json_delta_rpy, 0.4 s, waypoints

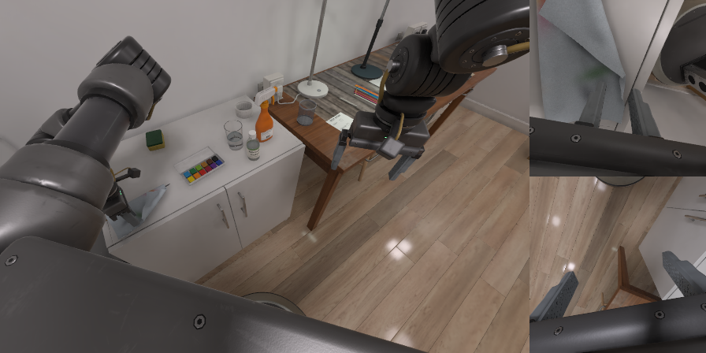R 441 -121 287, 0 0 -100, 0 100 0, 110. L 293 489 36, -8 -12 -99, -58 -80 14, 30. Base. Camera 123 19 617, 59 15 -79, 24 -97 0

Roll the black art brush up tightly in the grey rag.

{"right": {"position": {"x": -0.1, "y": -0.3, "z": 0.0}}, "left": {"position": {"x": 58.4, "y": 49.9, "z": 10.2}, "rotation": {"roll": 6.7, "pitch": -4.9, "yaw": -0.2}, "grip": 0.29}, "base": {"forward": -0.1, "left": 0.0, "turn_left": 0.0}}
